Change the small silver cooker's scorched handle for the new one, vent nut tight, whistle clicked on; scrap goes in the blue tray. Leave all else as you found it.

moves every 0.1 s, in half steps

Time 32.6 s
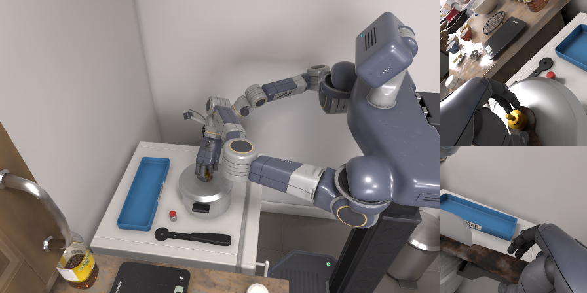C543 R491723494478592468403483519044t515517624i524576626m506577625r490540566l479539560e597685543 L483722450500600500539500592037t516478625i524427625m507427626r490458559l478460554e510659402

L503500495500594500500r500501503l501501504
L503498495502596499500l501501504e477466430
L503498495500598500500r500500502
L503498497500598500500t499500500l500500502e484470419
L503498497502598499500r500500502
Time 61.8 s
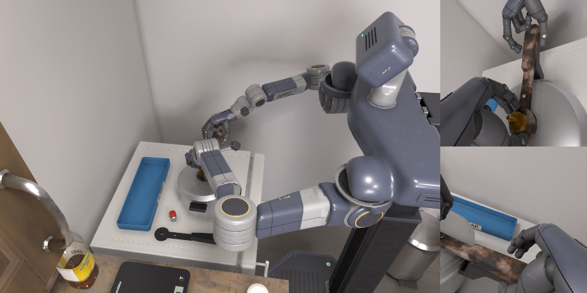C543 R491723494478592468403483519044t515517624i524576626m506577625r490540566l479539560e597685543 L482720451501600501528501404038t515480625i524427625m506427626r490460566l479461559e505656350

L499500498499574502500e500618521
L499500498501582502500e502606548
L501502498500590500500e497560574
L501502498498598501500t500498500i500501500m500502500
L502498499501576502500t500494500i500505500m500506500
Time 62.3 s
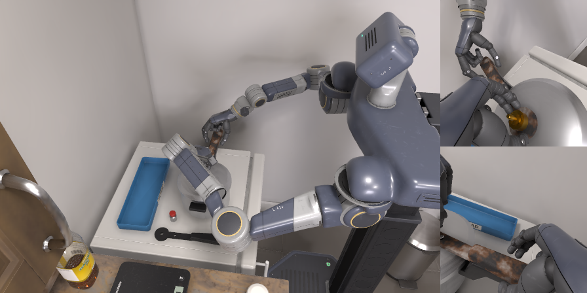C543 R491723494478592468403483519044t515517624i524576626m506577625r490540566l479539560e597685543 L481721450501600500450501413037t515479625i524427625m506428626r490460566l479461559e504676364

L504496499501536502500t500494500i500505500
Lt500494500i500506500m500506500
Lt500498500i500506500m500506500
Lt500500499i500506500m500506500
Lt500497499i500501500m500502499
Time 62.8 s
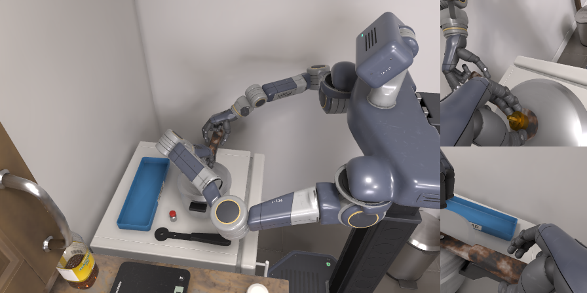C543 R491723494478592468403483519044t515517624i524576626m506577625r490540566l479539560e597685543 L481720451500600501437501423025t515474625i524434626m506434627r490460566l479461559e504675369

Lt501490498i499503499m500505498r500500499l500500499
L499500496t501483496i499505498m500507496r500500497l500500497
L499500496500472500500i499507498
L501500496500428500500t501488497i499506498r500500497l501500497e506512429
L501498496500408500500t501487497r500500497
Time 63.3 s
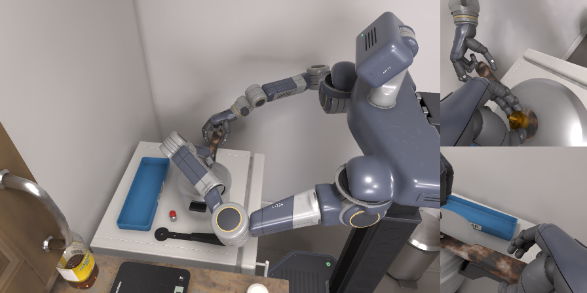C543 R491723494478592468403483519044t515517624i524576626m506577625r490540566l479539560e597685543 L481720451500600500459500409022t515472624i524435625m507435625r490460563l479461556e505677361

L501498498500408500500t501486496i498507498m499509497l501499498
L501498498500414500500t501484496i498508498r500500497l500500498e507480448
L504498499502418501500t501483495m499510496l500500498
L502500499500420500500t501486496i499507498m500509497r500499497l500500498e500480485
L502498499500420500500t501487496m500508497l500499498
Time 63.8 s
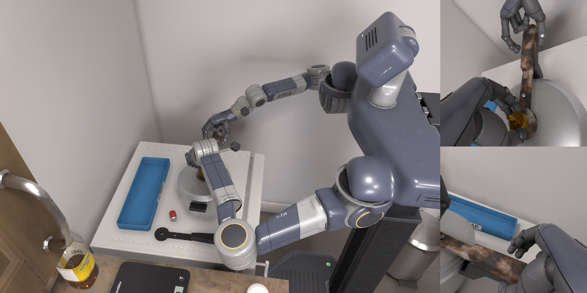C543 R491723494478592468403483519044t515517624i524576626m506577625r490540566l479539560e597685543 L481720450500600500531500405022t515472624i524435625m506435626r490460559l479460553e506672349

L502498499500418500500t501489497i499506498m500507497r500499498
L502498499502418499500t501487496m500508497r500499499l500499499
L502498499500410500500t502484496i499507498m500509497l500499499
L502498499500398500500t502486496i499506498m500508497r499499499e487494583
L502498499500394500500t502484496r499499499
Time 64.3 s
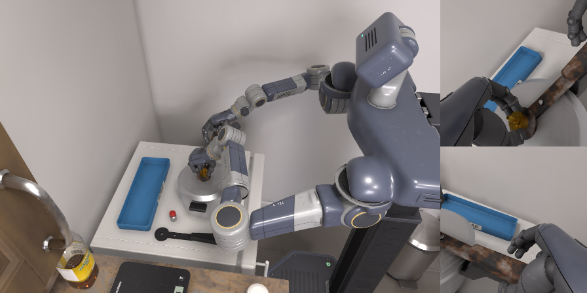C543 R491723494478592468403483519044t515517624i524576626m506577625r490540566l479539560e597685544 L482720450500600500595500467022t514472624i524436625m506435626r490459557l478458551e504670362

L500498500500394500500t503483495i498507498m499510496r500498499e500502604
L500498500499392498500
L500498500499392498500i499507498e516504610
L502500499498392499500t504482495e520478602
L502500499498394499500e524454593
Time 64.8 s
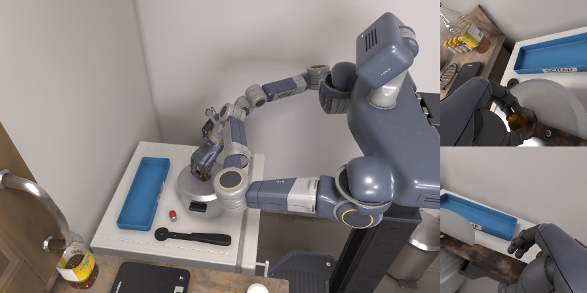C543 R491723494478592468403483519044t515517624i524576626m506577625r490540566l479539560e597685544 L481720451500600500577500563021t514472624i524436625m506435625r490457556l478458551e506669390

L502500499500394500500e529452589
L502500499500396500500e535452583
L500498500502428499500e526468559
hold
L500498500501494498500
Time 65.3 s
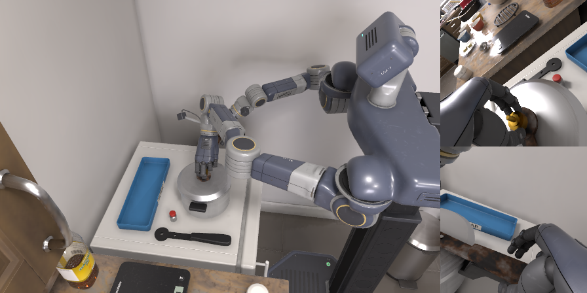C543 R491723494478592468403483519044t515517624i524576626m506577625r490540566l479539560e597685543 L481720451499600500517500599021t514471624i524436625m506435626r490457556l478458551e512660406

L502498499
L502498499502500499500
hold
hold
L502498499501502498500t503486496i499506498m500509496
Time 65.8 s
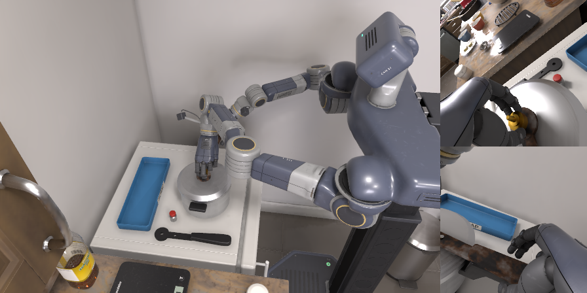C543 R491723494478592468403483519044t515517624i524576626m506577625r490540566l479539560e597685543 L481720451499600500516500599021t514471624i524436625m506435626r490457556l478458551e513660406

Lt501494499i499503500m500504499
L502498499502502499500t500501500i500499500m500499500
Lt500502500i500498500m500498500
Lt500503500i500497500m500497500
L501500498499508498500t500504500i500497500m500497500
